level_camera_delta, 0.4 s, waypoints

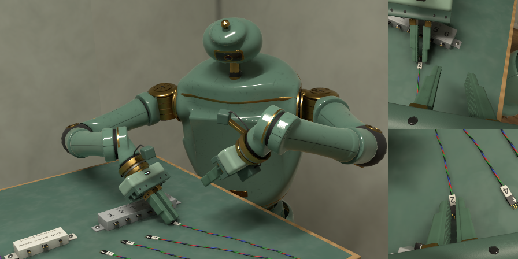R -70 467 914, 59 70 -40, -56 0 -83, 9. L 30 376 914, -55 65 53, 69 -1 73, 34. Camera 483, -1 28 96, 100 3 0

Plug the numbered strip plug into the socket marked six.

R511461503500511500491 L467512479500499500500
